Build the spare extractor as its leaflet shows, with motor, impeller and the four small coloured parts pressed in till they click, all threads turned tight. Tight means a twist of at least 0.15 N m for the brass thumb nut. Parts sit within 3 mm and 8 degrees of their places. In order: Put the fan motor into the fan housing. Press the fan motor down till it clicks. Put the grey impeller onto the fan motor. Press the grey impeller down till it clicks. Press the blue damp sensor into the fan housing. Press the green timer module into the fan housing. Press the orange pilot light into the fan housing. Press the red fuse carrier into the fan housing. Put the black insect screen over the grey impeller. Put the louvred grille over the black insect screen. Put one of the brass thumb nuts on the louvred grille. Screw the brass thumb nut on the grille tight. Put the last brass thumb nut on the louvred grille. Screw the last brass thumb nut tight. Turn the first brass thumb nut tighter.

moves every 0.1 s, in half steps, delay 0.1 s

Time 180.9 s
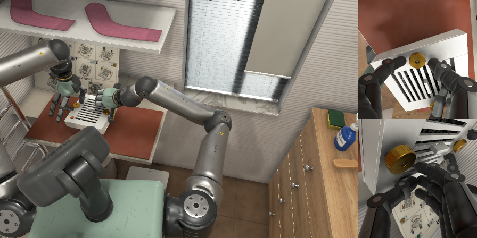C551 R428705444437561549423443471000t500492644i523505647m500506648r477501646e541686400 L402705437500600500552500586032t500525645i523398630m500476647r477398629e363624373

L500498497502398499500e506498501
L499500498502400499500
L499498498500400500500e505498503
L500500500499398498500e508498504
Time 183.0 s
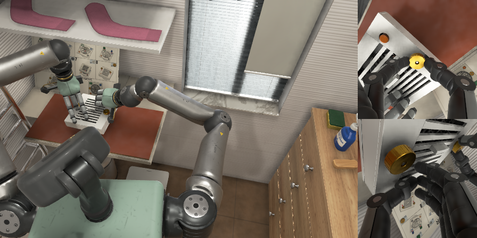C551 R428705444437561548423443471000t500492644i523505647m500506648r477501646e541686400 L401705438500600499466501594020t500519644i523403634m500482647r477404634e364623373

L502498499500600500500i500507505r500507504
R500512497 L502498499502600499500i500507505r500507504
L502498499503602500500r500507504e506494498
L502498499501600502500i500505503r500507504e501504504
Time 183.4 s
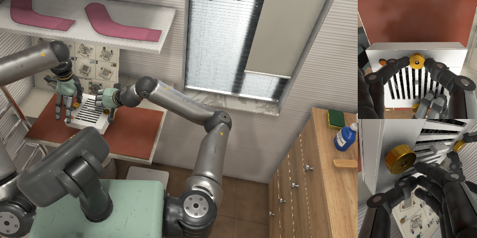C551 R428705444437561549423443471000t500492644i523505647m500506648r477501646e541686400 L401706438500600500541500591019t500519644i523410639m500482647r477412639e366620371

R497510497 L502498499500602500500
L502498499500600500500r500507504e501504504
L503498497500600500500i500503501r500506503
L502498499500602500500e499504506
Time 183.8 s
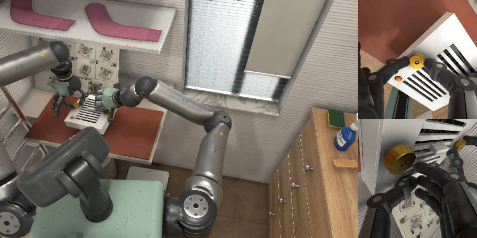C551 R428705444437561549423443471000t500492644i523505647m500506648r477501646e541686400 L402706438500600500593500537019t500519644i523415642m500482647r477419643e366620371

R500512497 L503498497500602500500i500503502
L503498497500602500500i500505502e503500503
L502498496500602500500
R500510497 L502498499500594500500i500502501e507496499
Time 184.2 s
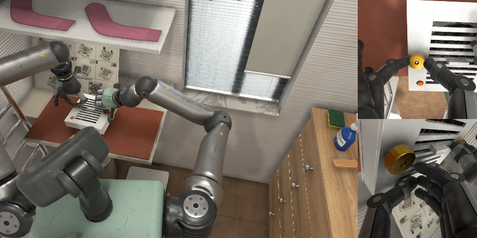C551 R428705444437561548423443471000t500492644i523505647m500506648r477501646e541686400 L401706437500600500593500463019t500518644i523419644m500482647r477422645e366619371

L502498499500560500500i500502501
hold
hold
L503498497500500500500
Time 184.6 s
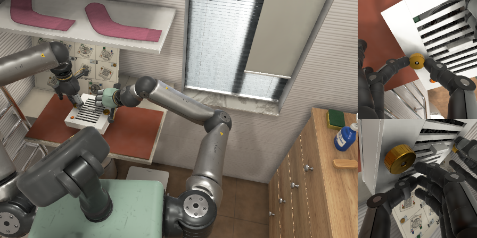C551 R428705444437561548423443471000t500492644i523505647m500506648r477501646e541686400 L401706438500600500574500432019t500519644i523422645m500482647r477422645e367619370

Lt500493498m500513495
Lt500498500m500505499
L502498499500498500500t500501500m500499500
hold
L502498499500492500500t500501500
L500500497500456500500t500501500m500500499
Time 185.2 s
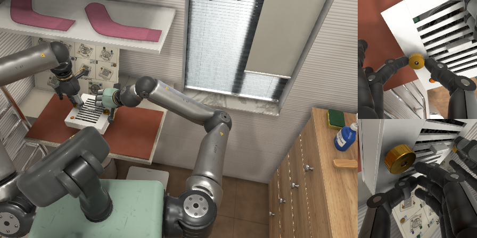C551 R428705444437561548423443471000t500492644i523505647m500506648r477501646e541686400 L402705438500600500574500433023t500520645i523422645m500479647r477422645e367618370

L500500497500418500500t500503500m500498500
L502500499500402500500t500504500m500497500
R499512498 L500498500500400500500m500497500
L500500500500400500500
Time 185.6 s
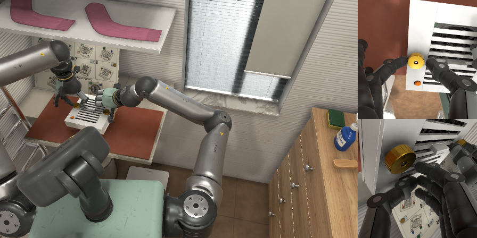C551 R428705444437561548423443471000t500492644i523505647m500506648r477501646e541686400 L402705437500600500599500487028t500523645i523422645m500477647r477422645e365621372

R499510498 L500500500502400499500i500490494r500490495e499508508
L500500500500398500500t500501500i500485491r500484491e504500502
L500498500500398500500t500501500i500480488r500481488e504502505
L500500500500400500500i500485490e505500503
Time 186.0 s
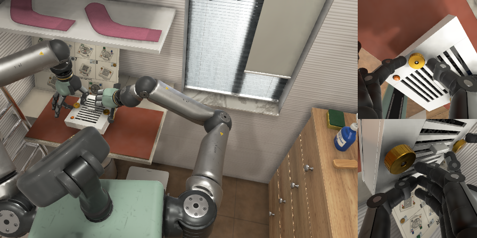C551 R428705444437561548423443471000t500492644i523505647m500506648r477501646e541686400 L402705438500600500580500560031t500524645i523412640m500476647r477411639e363623373

Rt500501499 L500500500500398500500t500501500i500490493r500490492
L500498500500398500500t500501500i500496496e504500502
L499500498502398499500
R500512497 L499498498500400500500i500496496r500498498e503500500
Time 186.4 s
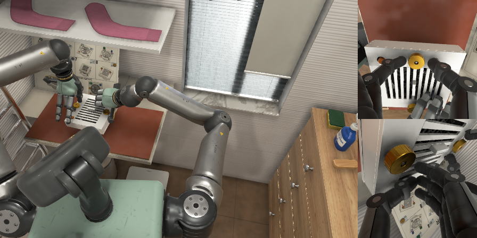C551 R428705444437561548423443471000t500491644i523505647m500506648r477501646e541686400 L402705438500600500516500599032t500525645i523401633m500476647r477399631e364624373

L497500500500398500500i500498498e506498501
L499498498500398500500r500499499e503500503
R499510498 L500500497500406500500e503500500
L499500498500442500500i500498498
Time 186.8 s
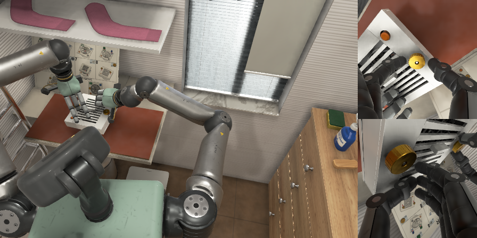C551 R428705444437561548423443471000t500491644i523505647m500505647r477501646e541686400 L401705438500600500444500583032t500525645i523403634m500476647r477398629e363624373

Rt500502500 L500498500500478500500
hold
hold
L500500497500502500500t500498500i500493494m500502500
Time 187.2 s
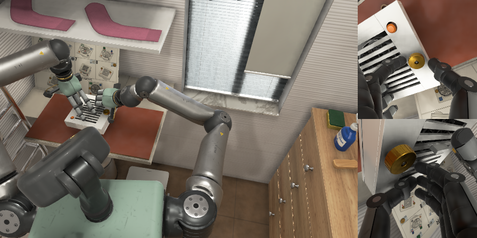C551 R428705444437561548423443471000t500491644i523505647m500505647r477501646e541686400 L401705438500600500430500571032t500525645i523404635m500476647r477398629e364623373

Lt500495500m500506500
L499498498500502500500
L499498498t500495500m500506500
L500500497500502500500t500495500m500503500
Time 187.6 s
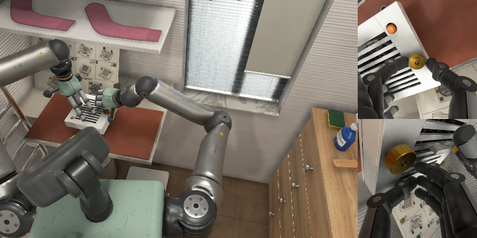C551 R428705444437561548423443471000t500491644i523505647m500505648r477501646e541686400 L401705438500600500431500572024t500522645i523400631m500480647r477398629e363623373

Lt500495500m500501499
Lt500499500m500504499
Rt500503499 L500498500500508500500t500495498i500500499m500511496r500502502
L502498499500544500500t500492496i500503503m500517494r500505504
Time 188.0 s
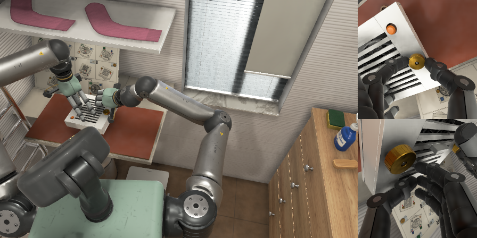C551 R428705444437561548423443471000t500491644i523505647m500505648r477501646e541686400 L401706438500600500432500573022t500520645i523399631m500481647r477398629e363623373

L502500499500582500500t500490496i500506505m500518493r500506505e512484493
Rt500502499 L502500499500598500500t500490496i500507505r500506505
L502498499500602500500i500507505r500506505
L502498499500600500500r500507505e507498499
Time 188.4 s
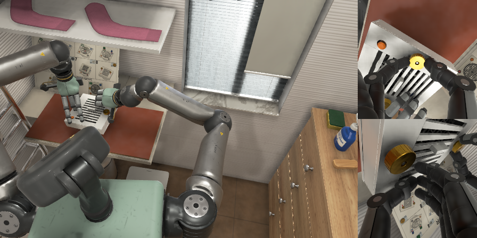C551 R428705444437561548423443471000t500492644i523505647m500506648r477501646e541686400 L401706438500600500484500599019t500519644i523407637m500482646r477404634e365621372

L502498499501602502500i500506504r500507504
L502498499500602500500i500506504r500507504e500502503
L503498497500600500500m500517494r500507504
L502500499500600500500r500507504e498504504
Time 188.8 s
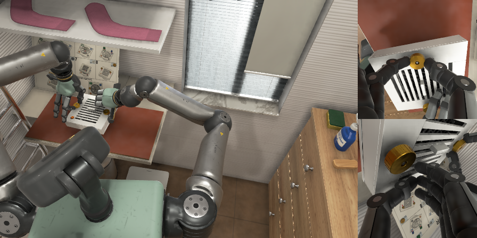C551 R428705444437561548423443471000t500491644i523505647m500506648r477501646e541686400 L401706438500600500558500582019t500519644i523413641m500482646r477412639e366620371

R500512497 L502498496500602500500
L500498497500602500500r500506503e498506504
R500510497 L502498496500602500500r500506503
L500498497500600500500e503502503
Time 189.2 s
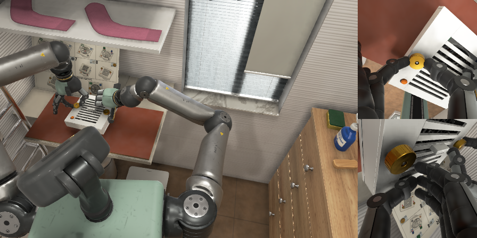C551 R428705444437561548423443471000t500491644i523505647m500506648r477501646e541686400 L401706438500600500598500519019t500519644i523415642m500482647r477419643e366620371

L502498496500600500500
L500498497500602500500
L500498497500596500500
L502498496500560500500
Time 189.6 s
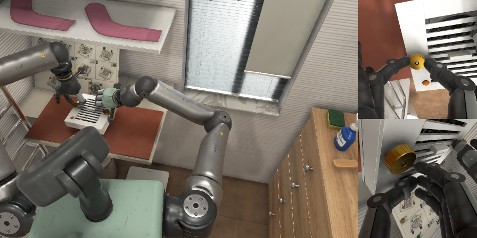C551 R428705444437561548423443471000t500491644i523505647m500506648r477501646e541686400 L401706437500600500584500446019t500519644i523415642m500482647r477422645e367618370

L502498496500520500500
R499510498
hold
Lt500493498m500513496
Lt500498499m500505499
L502498499500498500500t500501500m500499500
hold
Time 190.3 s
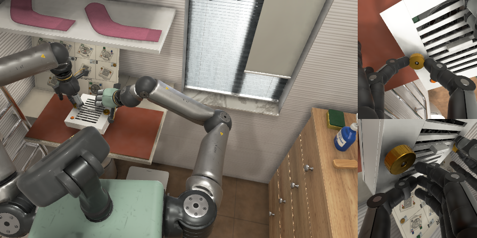C551 R428705444437561548423443471000t500491644i523505647m500506648r477501646e541686400 L401706437500600500573500432020t500519644i523415642m500481647r477422645e368617369

L502500499500490500500t500501500
L502500499500456500500t500501500m500500499
L500500500500418500500t500503500m500498499
L499500498500400500500t500505500i500494496m500496499r500492496
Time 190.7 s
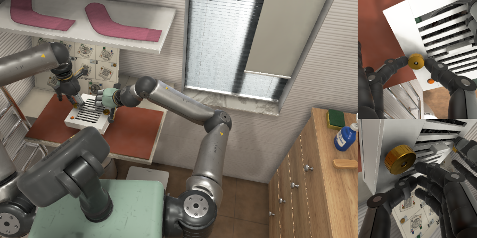C551 R428705444437561548423443471000t500491644i523505647m500506648r477501646e541686400 L402706437500600500582500443023t500520644i523415642m500479647r477422645e367618369

L499500498500398500500i500491494m500496499r500484491
L500498500500400500500i500487491m500498500r500483491
L500500500500398500500i500488491r500484490
L500500500500400500500t500501500i500493494r500489492e495512509
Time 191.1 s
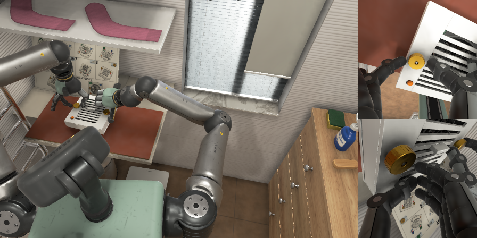C551 R428705444437561548423443471000t500491644i523505647m500506648r477501646e541686400 L402706437500600500599500516031t500524644i523407637m500475646r477410638e364622372

L500500500502398499500i500495495r500493494e503500503
Rm500497499 L500498500500398500500i500497497
L502498499500398500500i500497498e505500503
L500500500500398500500i500498498r500497497
